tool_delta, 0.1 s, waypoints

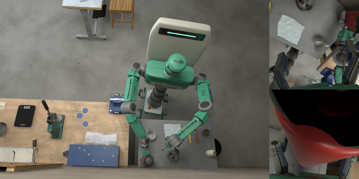R 185 1763 -20, 13 50 -85, -99 0 -15, 102. L 330 1534 126, 0 100 0, -73 0 -69, 116. Base. Camera 1865, 4 93 36, 100 -4 0

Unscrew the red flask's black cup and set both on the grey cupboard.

R501500500499501500500 L499501500500500500500 B500500500
